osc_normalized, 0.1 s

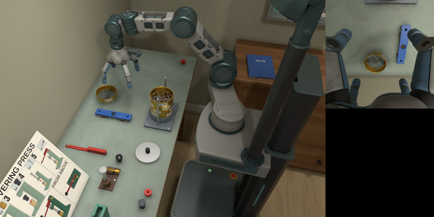R 582 -101 990, -1 0 -100, 68 73 0, 154, tips 0 -87 157, 87 0 158, 0 87 158, -86 0 157. Base. Camera 109 864 1878, 18 -66 -73, -96 -27 0

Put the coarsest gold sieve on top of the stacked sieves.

[0.115, -0.021, -0.080, 0.000, 0.000, 0.000, -0.92, 0.000, 0.000, 0.000, 0.000, 0.000, 0.000, 0.000, 0.000, 0.000, 0.000, 0.000, 0.000, 0.000, 0.000, 0.000]
